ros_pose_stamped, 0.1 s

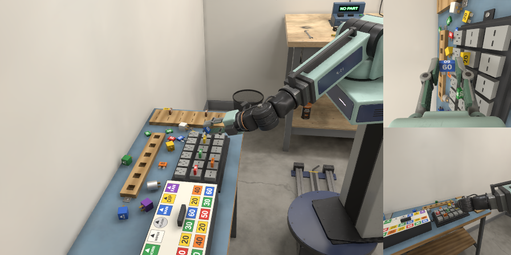R 612 116 935, 75 -49 -44, -49 3 -87, 28. Base. Camera 674 1113 1588, 0 -84 -54, -100 3 -6
pose: {position: {x: 0.6119, y: 0.1159, z: 0.9350}, orientation: {x: -0.494, y: 0.690, z: -0.493, w: 0.190}}
gripper: {position: 0.0278}
base: {forward: 0.0000, left: 0.0000, turn_left: 0.000}

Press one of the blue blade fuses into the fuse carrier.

pose: {position: {x: 0.6192, y: 0.1294, z: 0.9320}, orientation: {x: -0.628, y: 0.499, z: -0.585, w: 0.116}}
gripper: {position: 0.0000}
base: {forward: 0.0001, left: 0.0002, turn_left: 0.000}
